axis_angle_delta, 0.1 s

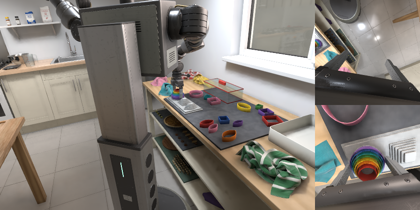R 569 -23 58, 0 0 -100, -73 -68 0, 98. L 380 507 499, 0 0 -100, 0 100 0, 110. Base. Camera -730 -452 589, 83 38 -40, 39 -92 -8

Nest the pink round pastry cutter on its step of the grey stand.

right position: 0.6 -0.6 2.2; rotation: -0.24 -0.57 0.78 2.3
left position: 0.0 0.0 0.0
base: 0.0 0.0 0.0
